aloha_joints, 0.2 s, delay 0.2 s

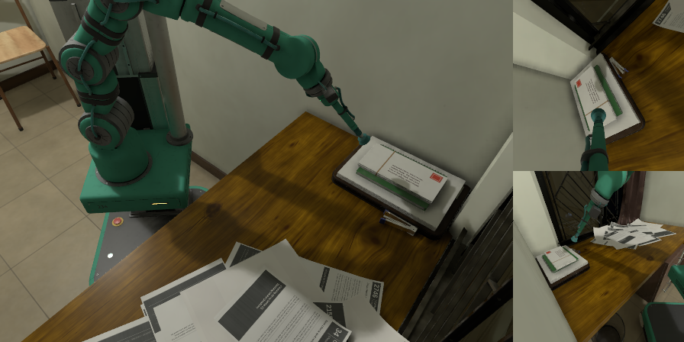R joints -80 6 21 90 -7 27 -128, 179 693 174, 11 64 -76, 41 -73 -55, 40. Torso joints 381. Camera 873 355 833, -67 5 -74, 7 100 0
[-1.400, 0.097, 0.363, 1.566, -0.125, 0.472, -2.241, 1.00, 0.381]

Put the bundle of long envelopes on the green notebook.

[-1.401, -0.073, 0.408, 1.728, -0.089, 0.338, -2.205, 1.00, 0.381]
